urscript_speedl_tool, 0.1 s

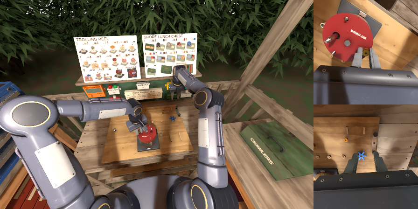R 144 538 626, 0 100 0, 98 0 22, 38. L -111 583 348, 0 100 0, -84 0 -54, 16. Base. Camera 723, 0 70 71, 100 0 0

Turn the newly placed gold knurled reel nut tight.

speedl(in_tool([0.000, 0.000, 0.000, 0.00, 0.00, 0.00]), a=5) # right
rq_move(166) # right
speedl(in_tool([0.000, 0.000, 0.000, -0.01, 0.00, 2.09]), a=5) # left
rq_move(255) # left
set_base([0.000, 0.000, 0.00])
